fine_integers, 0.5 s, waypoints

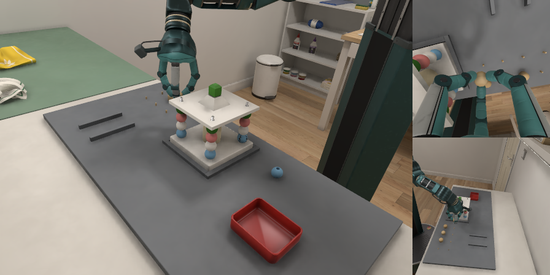R 495 145 102, 0 0 -100, -1 -100 0, 20, tips 0 -18 152, 16 9 152, -16 9 152. Base. Camera 425 835 429, -1 -83 -56, -100 -2 5
49499,14487,10172,-31411,210,28,2010,0,-1838,15160,1563,903,15163,-1613,931,15158,0,0,0

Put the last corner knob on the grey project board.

49606,13798,7409,-31304,2822,-120,489,0,-900,14733,363,103,14463,-394,220,14539,11,-1,1
